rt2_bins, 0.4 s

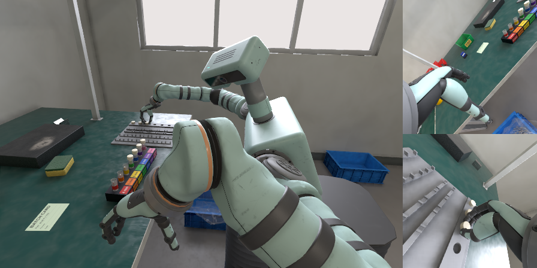R 716 -365 29, 0 0 -100, 100 -9 0, 14, tips 13 27 104, 20 53 105, 5 54 105. L 355 434 194, 0 0 -100, -100 0 0, 81, tips 13 10 103, 18 -89 104, 3 -90 105. Base. Camera 224 648 494, 17 -88 -44, -98 -19 1

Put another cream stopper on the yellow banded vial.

0 127 133 144 128 128 131 253 128 128 128 128 127 128 128 128 128 128 128 128 128 128 128 0 128 128 128 128 128 128 128 128 128 128 128 128
